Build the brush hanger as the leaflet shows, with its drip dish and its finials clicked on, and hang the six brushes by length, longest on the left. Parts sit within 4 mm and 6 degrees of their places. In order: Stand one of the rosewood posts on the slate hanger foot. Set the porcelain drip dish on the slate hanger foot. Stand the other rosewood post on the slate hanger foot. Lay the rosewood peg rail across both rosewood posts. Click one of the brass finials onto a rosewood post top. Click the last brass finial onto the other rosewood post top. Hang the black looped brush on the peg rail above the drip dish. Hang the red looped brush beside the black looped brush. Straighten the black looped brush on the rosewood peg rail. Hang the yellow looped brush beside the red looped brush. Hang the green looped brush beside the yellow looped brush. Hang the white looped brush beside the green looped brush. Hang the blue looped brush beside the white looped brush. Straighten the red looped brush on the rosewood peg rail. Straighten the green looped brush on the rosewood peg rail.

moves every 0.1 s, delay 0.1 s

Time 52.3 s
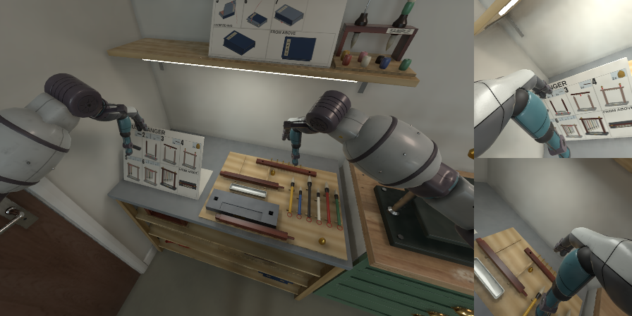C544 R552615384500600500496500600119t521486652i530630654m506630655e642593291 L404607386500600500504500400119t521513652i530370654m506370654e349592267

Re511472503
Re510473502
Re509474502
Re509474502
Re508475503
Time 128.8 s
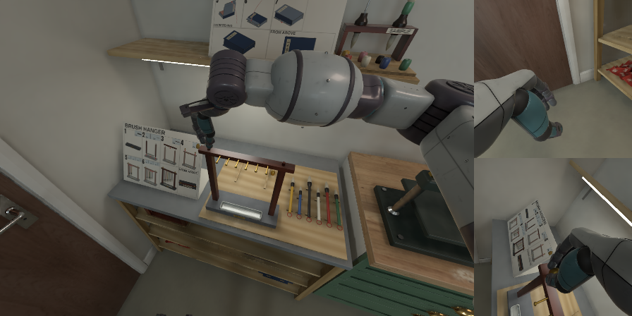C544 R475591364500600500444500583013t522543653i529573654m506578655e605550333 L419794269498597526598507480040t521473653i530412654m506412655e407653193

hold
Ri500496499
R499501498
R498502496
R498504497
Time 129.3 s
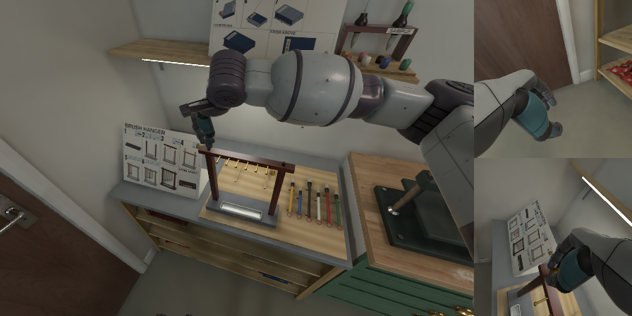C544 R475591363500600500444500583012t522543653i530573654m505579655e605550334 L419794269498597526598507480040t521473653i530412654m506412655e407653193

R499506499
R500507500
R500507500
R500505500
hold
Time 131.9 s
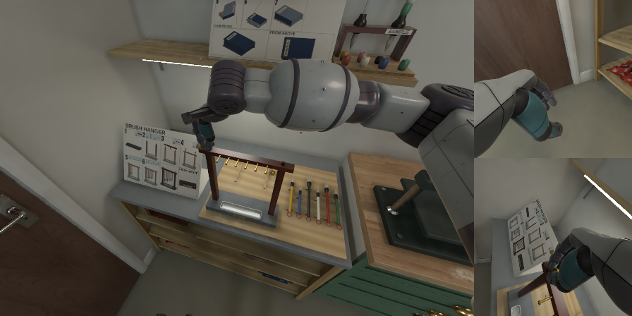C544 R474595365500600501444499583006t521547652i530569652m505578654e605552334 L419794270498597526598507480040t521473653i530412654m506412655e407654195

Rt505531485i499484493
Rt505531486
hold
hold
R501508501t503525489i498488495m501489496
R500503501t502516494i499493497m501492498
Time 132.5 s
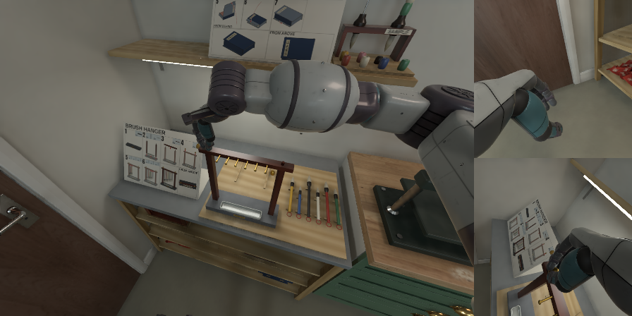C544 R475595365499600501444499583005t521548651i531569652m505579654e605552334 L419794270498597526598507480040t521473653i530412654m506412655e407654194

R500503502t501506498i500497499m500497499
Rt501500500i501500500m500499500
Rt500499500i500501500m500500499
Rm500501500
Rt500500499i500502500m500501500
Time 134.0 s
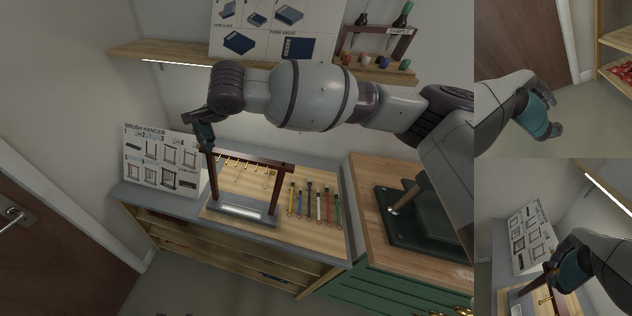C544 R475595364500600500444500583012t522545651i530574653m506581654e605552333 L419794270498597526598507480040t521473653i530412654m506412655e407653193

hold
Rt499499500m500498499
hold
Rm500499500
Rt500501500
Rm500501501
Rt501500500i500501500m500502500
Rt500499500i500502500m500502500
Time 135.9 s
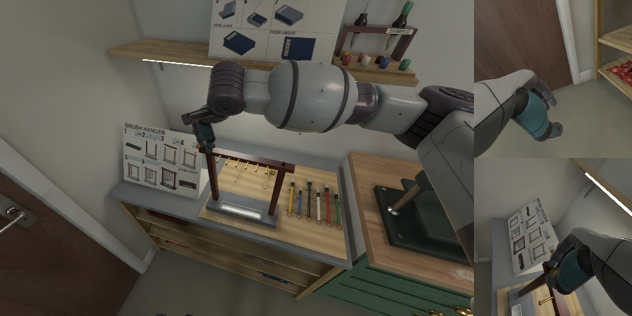C544 R475596364500600500444500583016t522542652i530577654m506581654e605553333 L419794269498597526598507480040t521473653i530412654m506412655e407654194

R500501498m500498500
R499501496t499495501i500502501m500499500
R499500496i500498501m500500499
Rm500501500
Ri500496500
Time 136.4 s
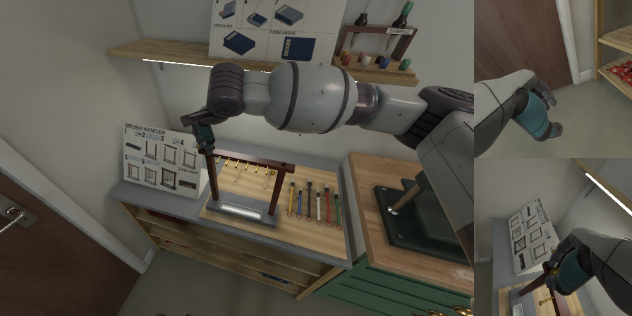C544 R474596363500600500444500583020t522538653i530576655m506580654e605553333 L419794269498597526598507480040t521473653i530412654m506412655e407654194

Ri500495500
Ri500495500
Ri500495500
R500501500t500499500i500494500
Rt500501500i500499500
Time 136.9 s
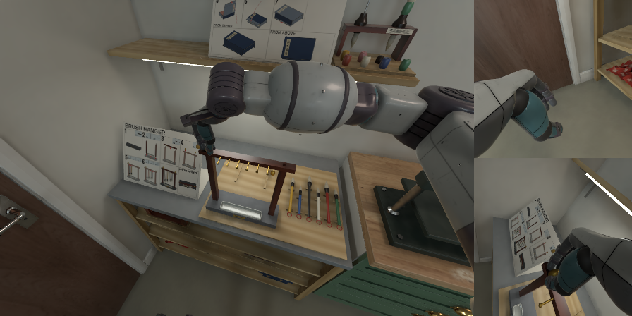C544 R474596363500600500444500583019t521537653i530570655m506581655e605553333 L419794269498597526598507480040t521473653i530412654m506412655e407654194

Rt500505499i500498498m500498499
Rt501510498i500497498m500497499
Rt501512497i499494497m500496499
R500499500t501507498
R500496500t500505499
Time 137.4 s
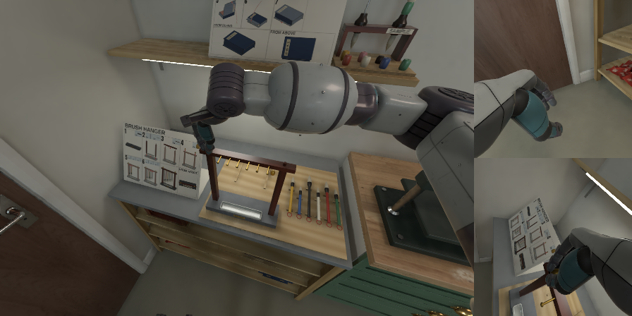C544 R474596363500600500444500583009t522543652i529566653m506580654e605553333 L419794269498597526598507480040t521473653i530412654m506412655e407654193

R500494500m500496499
R500495500t499503499i500498500
Rm500496498
Rt499502500i500498500m501496499
Rt499503500i500498500
Rt499502500m500498500
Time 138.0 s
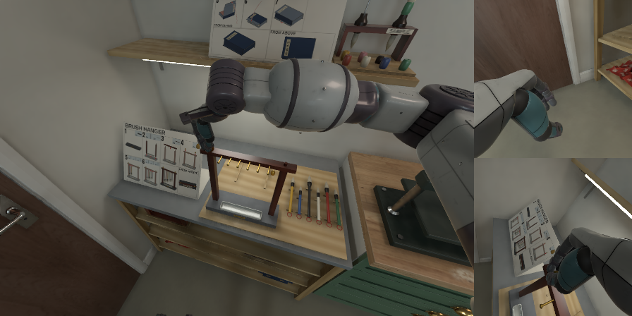C544 R474595363500600500444500583004t522546652i529563653m506577654e604552334 L419794269498597526598507480040t521473653i530412654m506412655e408654194

Rt500501500i500500499m499500500
Rt500500499i500501499m499501499
Rt500499499i500502500
Rt500498500m500501500
Rt500498500i500502500m500501500
Rt500496500i500503500m500503500
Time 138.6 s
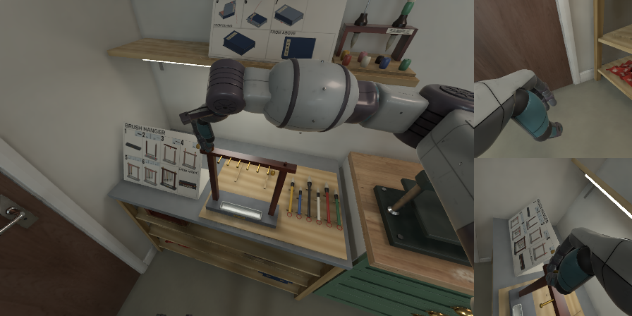C544 R474595363500600500444500583008t523544651i529565652m505579654e604552334 L419794269498597526598507480040t521473653i530412654m506412655e408654193

Rt499491501i500511501m500508500
Rt499490502i500515502
Ri500514502m501504501
Ri500509501
Rt500498500
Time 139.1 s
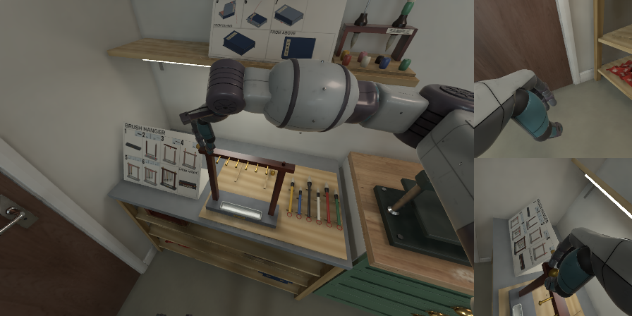C544 R474595363500600500444500583030t521534653i529582654m506587654e605552334 L419794269498597526598507480040t521473653i530412654m506412655e407654193

Rm500498500
R500501501t500499500m500498500
R501502502m500498500e502498500
R501503502
R501502502
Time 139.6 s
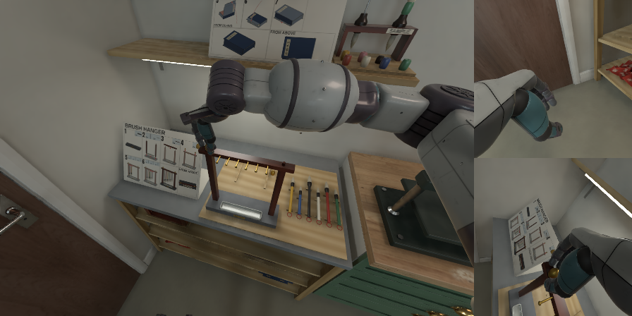C544 R475595363500600500444500583031t521532653i529583654m506584654e605552333 L419794269498597526598507480040t521473653i530412654m506412655e407653193

R500502502
R500503502
hold
hold
R501500500
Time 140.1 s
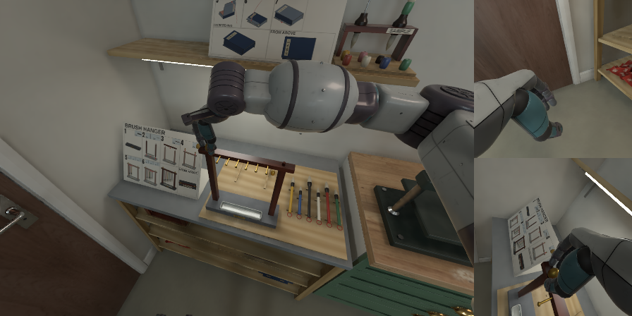C544 R475596364500600500444500583031t521532653i529583654m506584654e605552333 L419794269498597526598507480040t521473653i530412654m506412655e407653193

hold
Ri501501500
Rt500503500i501498500m500497500
Rt500505500i500496500m500495500
Rm500495500
Rt500504500i500496500m500495500
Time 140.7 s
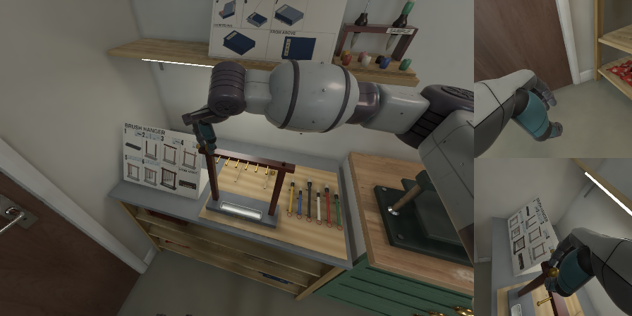C544 R475596364500600500444500583023t521536653i530580654m506580654e605552333 L419794269498597526598507480040t521473653i530412654m506412655e407653193

Rt500504500i500496500m500495500
Ri500496500m500495500
Rt500501500i500496500m500495500
Ri500501500m500499500
Rt500505498i500499499m500499499
Rt501510498i500497499m500499499
Rt501511497i500494498m500497498
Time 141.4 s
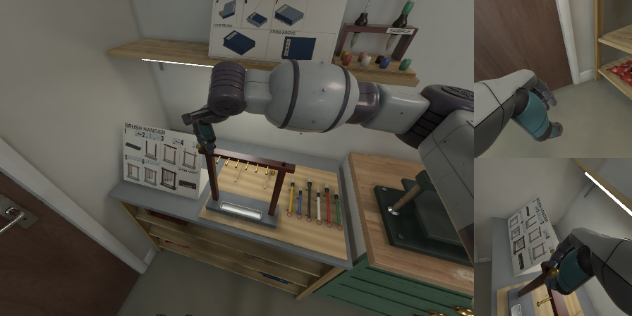C544 R475596364500600500444500583017t522539653i530577654m506576655e605552333 L419794269498597526598507480040t521473653i530412654m506412655e407653193

hold
R500499500i500494498m500495498
R500496500t500507498i500496499
R500494500t500505499i499497500m500496499
Rt500506498i499496499
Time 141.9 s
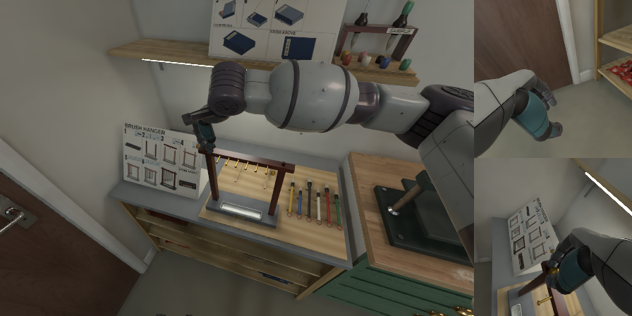C544 R475596364500600500444500583014t522541653i530576654m506575654e605552333 L419794269498597526598507480040t521473653i530412654m506412655e407653193

Rt500508498
R499498500t500509497i500495498m501496498
hold
R500500500
R500504500t500509498
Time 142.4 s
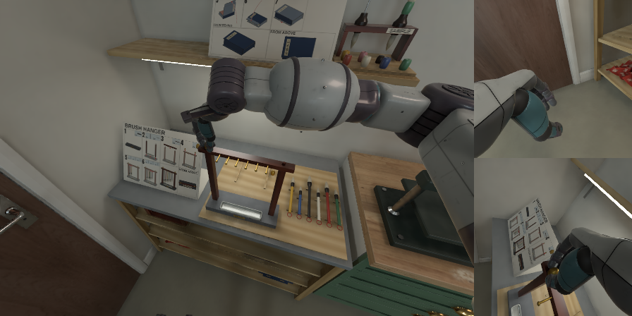C544 R475595364500600500444500583014t522540653i530575654m506575654e605552333 L419794269498597526598507480040t521473653i530412654m506412655e407653193

R500506500t500505499i500498499m500498499
Rt500500501i499500500m499500500
Rt500499500i500501500m500501500
hold
Rt500499499i500501500m501501500
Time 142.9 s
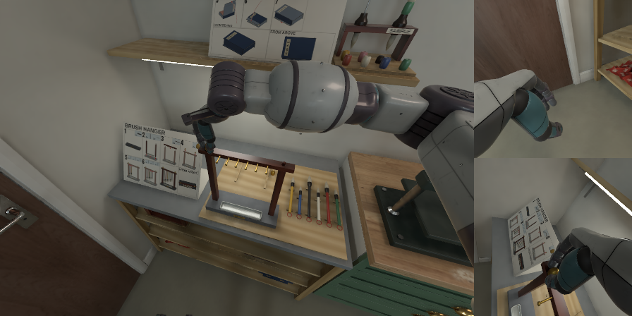C544 R475596364500600500444500583018t522539653i530576654m506577655e605552333 L419794269498597526598507480040t521473653i530412654m506412655e407653193

Ri500502500m500501500
Rt500495500i500506500m500506500
Rt500493500i500508500m500509499
Rt500495501i500507501m500506500
hold
hold
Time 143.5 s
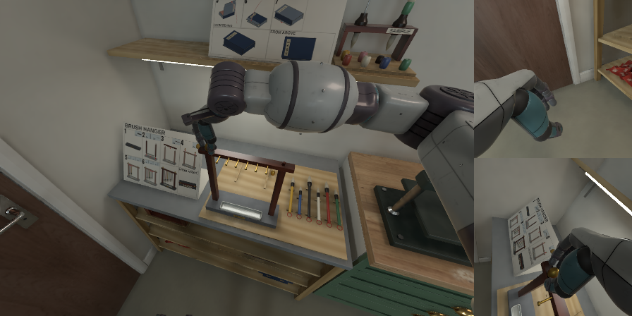C544 R475596364500600500444500583032t521532653i530584654m506585654e605552333 L419794269498597526598507480040t521473653i530412654m506412655e407653193

Rm500499500
hold
R500501500
hold
R500494500i500502501
R500482500
R506478505500503500500i499500500
R517485513499508499500i500498499e508487497
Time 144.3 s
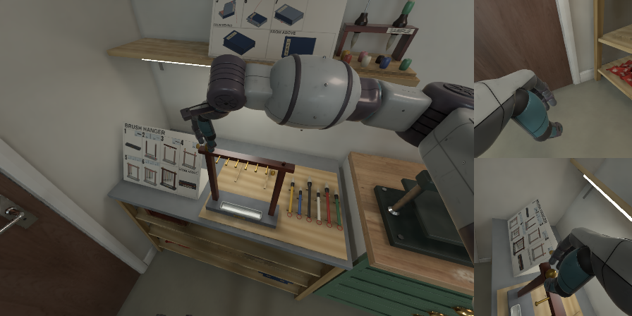C544 R476591365500600500446500584033t521532654i530586655m506584655e605550333 L419794269498597526598507480040t521473653i530412654m506412655e407653193

R529501521499513498500t500499500m500501500e514494494
R537515525499515498500e517503491
R541527527499515497500e519510489
R541532527499514497500e518512489
R539535525499514497500e516513489
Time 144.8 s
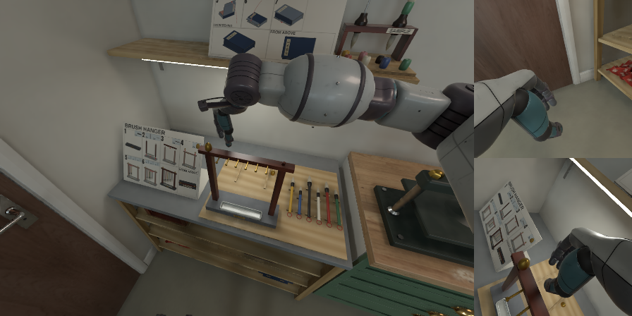C544 R494599377503600497468504595033t521531654i530584654m506585655e614551329 L419794269498597526598507480040t521473653i530412654m506412655e407653193

R539537523500515497500e514515490
R539537522501515497500e513515490
R539540521501515498500e512517490
R538540520502515498500e512517490
R537541519502515499500e510517490
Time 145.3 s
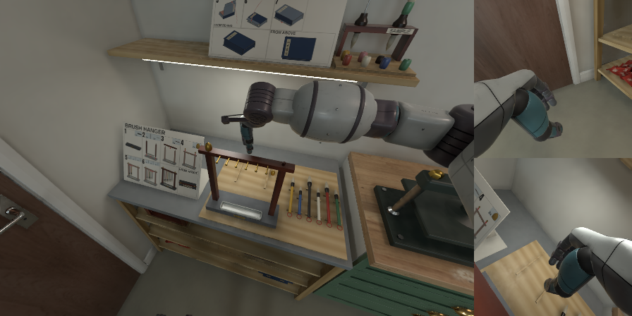C544 R514619389506600496494504600033t521531654i530584654m506585655e621560323 L419794269498597526598507480040t521473653i530412654m506412655e407653193

R537541518503514499500e510518489
R537542518503513500500e510519488
R536543518503512501500e510520489
R536544519502511502500e509519489
R534544519502510502500e508519489
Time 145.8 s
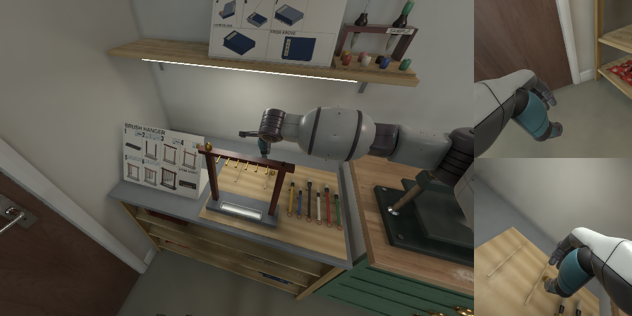C544 R533641399504600498518502598033t521531654i530584654m506585655e626569317 L419794269498597525598507480040t521473653i530412654m506412655e407653193

R532544519503509502500e505518489
R528545515502508502500e503519491
R522541512502507502500e500518494
R513537508501505502500
R506532505501503501500
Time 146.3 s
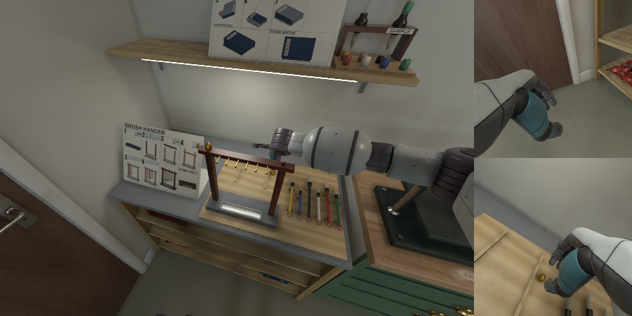C544 R545662407500600499531501595033t521531654i530584654m506585655e627578314 L419794269498597526598507480040t521473653i530412654m506412655e407653193

R501522502501502500500
R499511500
hold
hold
hold
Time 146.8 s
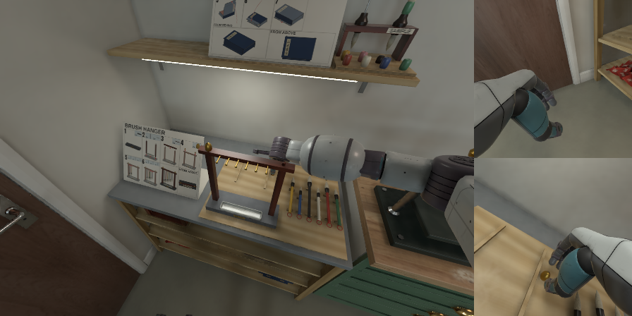C544 R546668407500600500533500595033t521531654i530584654m506585655e626582314 L419794269498597526598507480040t521473653i530412654m506412655e407653193

R499508501
R498514503
R499517502
R500513501e496503501
R500512500
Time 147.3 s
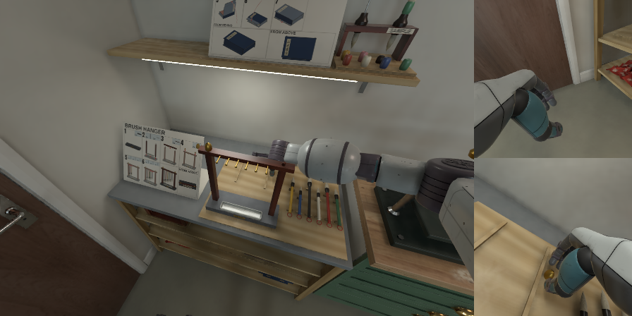C544 R545674408500600500533500595033t521531654i530584654m506585655e624584314 L419794269498597526598507480040t521473653i530412654m506412655e407653193

R500511500
R500509499
hold
hold
Rt500505500i500497500m500496500
Rt500506500i500496500m500495500
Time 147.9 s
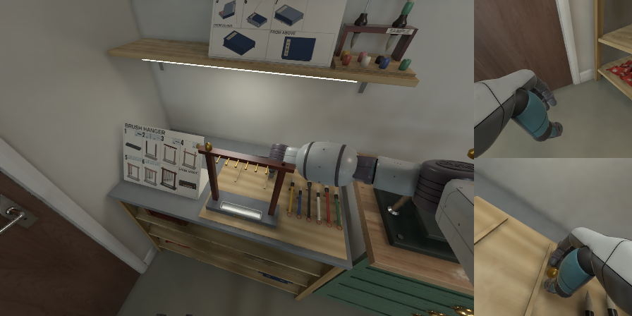C544 R545677408500600500533500595033t521531654i530584654m506585655e623586314 L419794269498597526598507480040t521473653i530412654m506412655e407654193

Rt500506500i500496500m500495500
Rt500506500i500496500m500495500
Rt500506500i500496500m500495500
Rt500506499i500496500m500495500
Rt500502499i500501500m500495500
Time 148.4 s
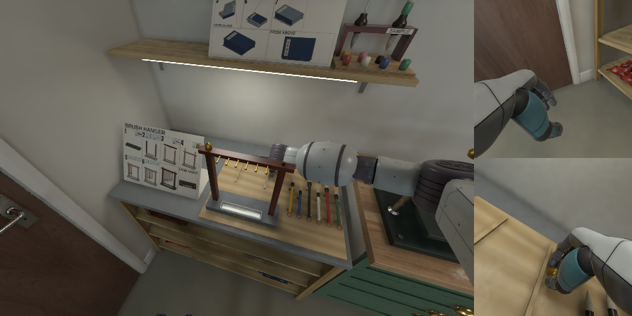C544 R545677408500600500533500595018t521539654i530578655m506576655e623586314 L419794269498597526598507480040t521473653i530412654m506412655e407654193

Rt500503499i500499500m500499500
Rt501506498i500497499m500499499
Rt501509498i500494499
Rm500498499
hold
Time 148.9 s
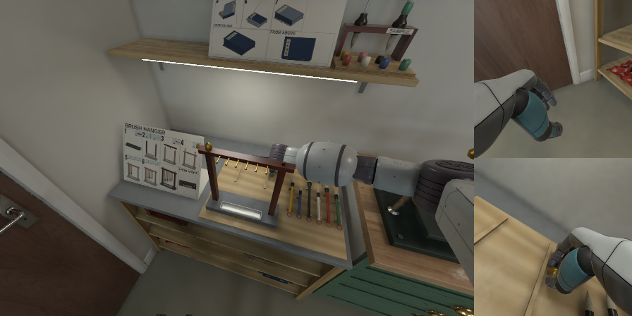C544 R545677408500600500533500595015t521541653i530578655m506575655e623586314 L419794269498597526598507480040t521473653i530412654m506412655e407653193

hold
R500487500
R500472499500498500500i499495498
R499457494499491500500e518475496
R499452486498484500500t500508498m500497498e524469492
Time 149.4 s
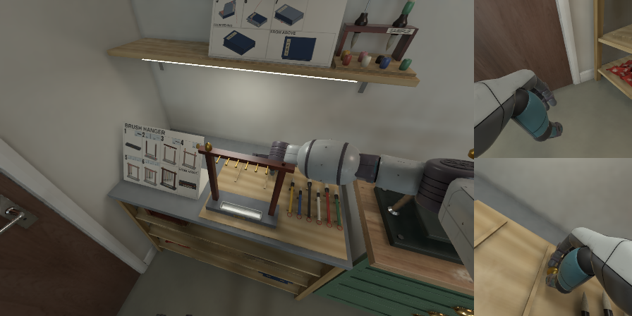C544 R545670408500600500530500595015t522541653i530578655m506575655e626581313 L419794269498597526598507480040t521473653i530412654m506412655e407653193

R498447479497479499500t500509498i500494499e528466488
R498446474496477499500e528467486
R497447472496477499500i500493498e526468485
R496447471496478499500e523469485
R495446471497478499500e520469485
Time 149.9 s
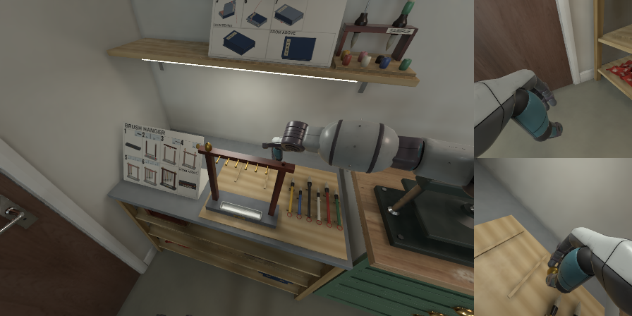C544 R544643395503600497493503600014t521542653i530577655m505575654e640564306 L419794269498597526598507480040t521473653i530412654m506412655e407653193

R495448470497478499500
R494448469497478499500
R493448468498478500500
R493449466498478501500e515476483
R492451464498478501500e515477482
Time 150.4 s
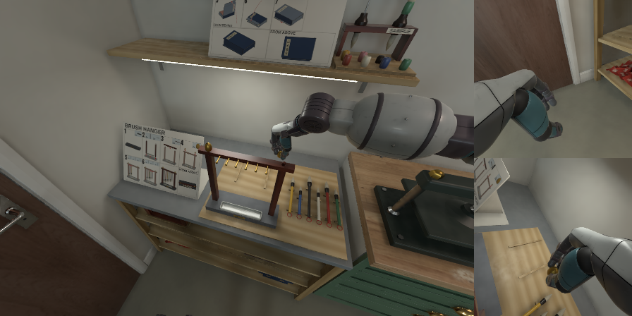C544 R541616379507600497456506590014t521541653i530577654m505575654e649551298 L419794269498597526598507480040t521473653i530412654m506412655e407653193

R492451463499478502500e514480482
R491454461499479503500e514484481
R491460462499480504500
R492463464500480504500
R493473466499480504500
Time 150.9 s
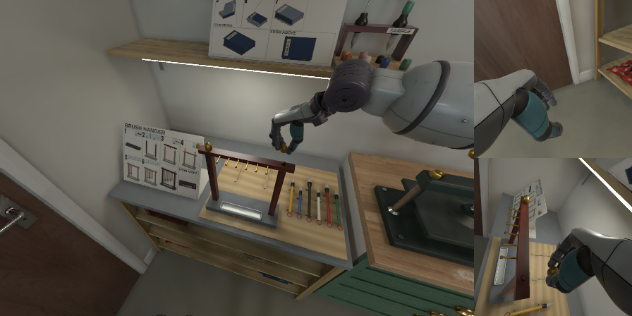C544 R537593360504600500426503567014t521541653i530577654m505575654e656544288 L419794270498597526598507480040t521473653i530412654m506412655e407653193

R493482469499481504500
R495498479499485503500
R497512488499489502500
R499514496498494501500
hold
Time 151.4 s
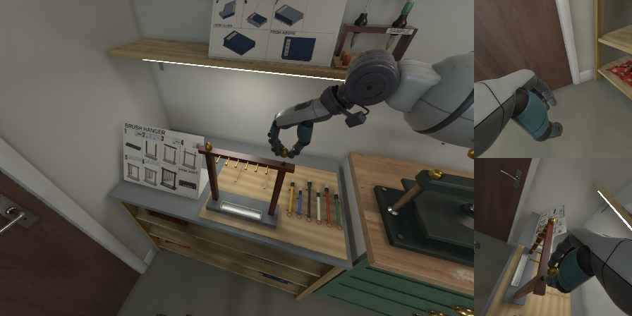C544 R535591348500600500410500545014t521541653i530577654m505575654e658545284 L419794269498597526598507480040t521473653i530412654m506412655e407653193

hold
hold
R501501498
R502503496
R503504496
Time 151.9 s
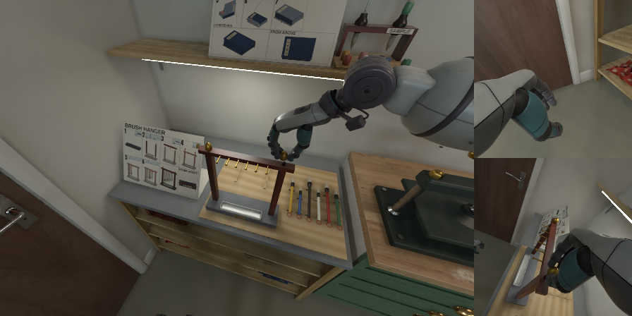C544 R535591348500600500410500544014t521541653i530577654m505575654e659545284 L419794269498597526598507480040t521473653i530412654m506412655e407653193

R503504496
R502505498
R500506499
R500507500
R500507500e500498500
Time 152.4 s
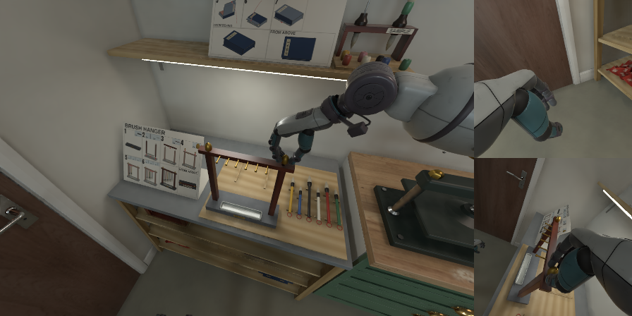C544 R536594347500600500410500544014t521541653i530577654m505575654e659546283 L419794269498597526598507480040t521473653i530412654m506412655e407653193

hold
hold
hold
hold
Rt502513496i499492497m501496499
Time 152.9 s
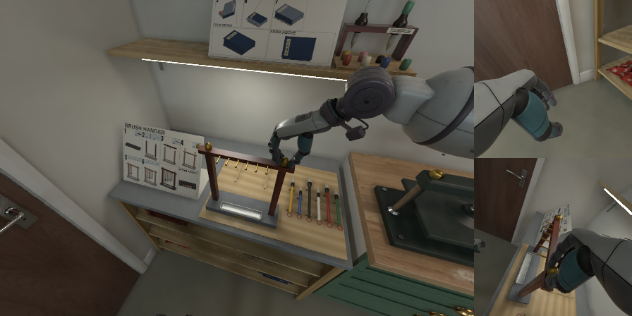C544 R536595346500600500410500544014t521541653i530577654m505575654e660546282 L419794269498597526598507480040t521473653i530412654m506412655e407653193

Rt504524492i499485495m501493498
Rt505535485i499477491m501489496
Rt505536485i499476491m501488495
R500501500t505534485
R500505500
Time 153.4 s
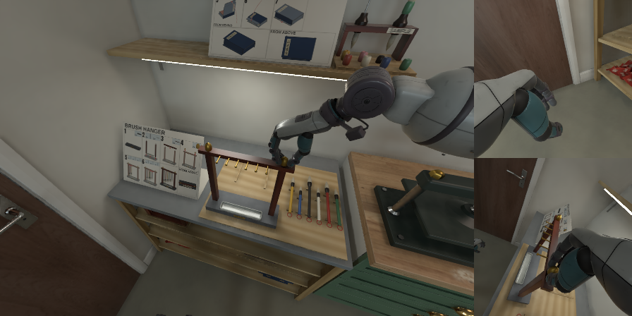C544 R536595347500600500410500544012t521544653i529577654m506575654e660546282 L419794269498597526598507480040t521473653i530412654m506412655e407653193

R500509500t504533486
R500510500
R500512499t504531487i500477491
R501513499i500480492m500490495
R501513500
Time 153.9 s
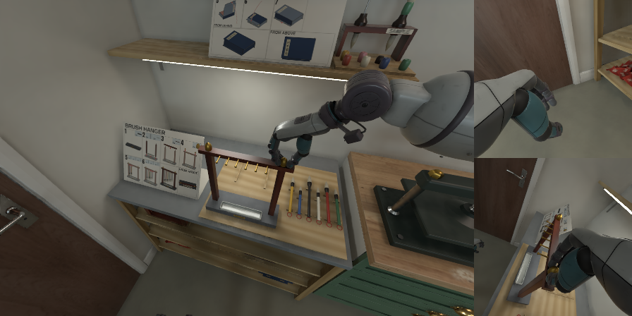C544 R536597347499600501410499545011t521544653i529577654m506574654e660546283 L419794270498597526598507480040t521473653i530412654m506412655e408654194

hold
Rt504532486i500478492m501489496
Rt505533485i500477491
R501511500
R501506500500499499500
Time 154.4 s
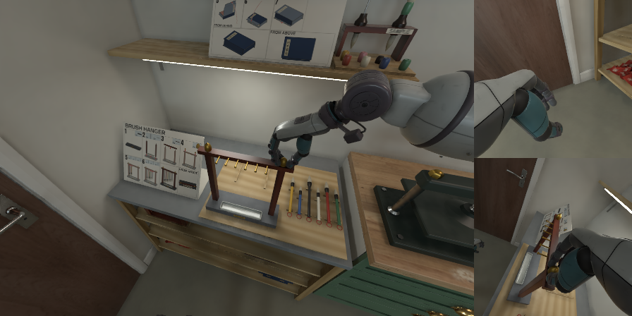C544 R536596347499600500411499545010t521545652i531577654m505574654e660546283 L419794269498597526598507480040t521473653i530412654m506412655e408653194

R501501500
R501496500
R501493500500500500500
hold
hold
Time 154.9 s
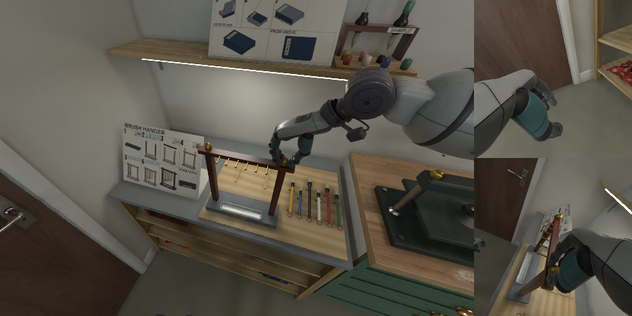C544 R536595346500600500410500544010t521545652i531577654m505575654e660546282 L419794269498597526598507480040t521473653i530412654m506412655e407653193

R499500500t505531487i498478492
hold
hold
R500497500
R500495500t505530488i498478492
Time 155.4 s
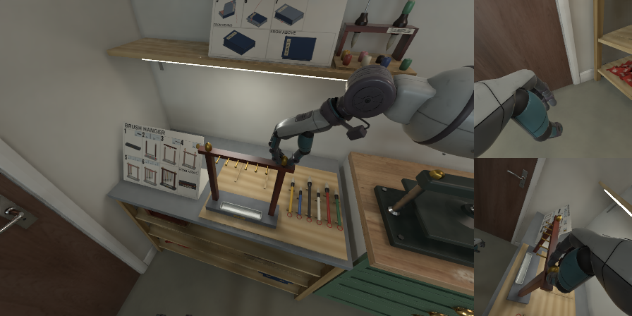C544 R536594346500600500410500544010t521545652i531577654m505575654e660546282 L419794269498597526598507480040t521473653i530412654m506412655e407653193

R500498500
R500505500
R500508500t505528488i498479492
R501507500i498480493m501490496
R500504500t504527489
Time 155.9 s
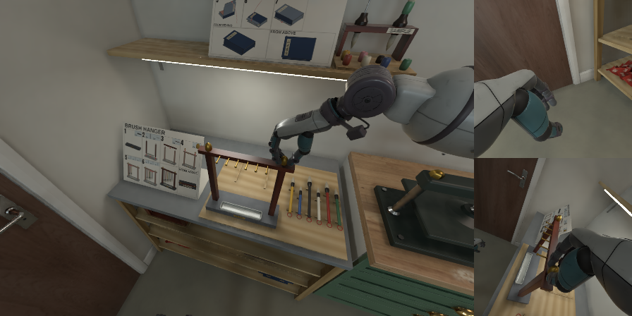C544 R536595346500600500410500544011t521545652i530578654m505575654e660546282 L419794269498597526598507480040t521473653i530412654m506412655e407653193

R500502499
hold
hold
Rt503520493i499485495m501492497
Rt501507498i500495499m500497499
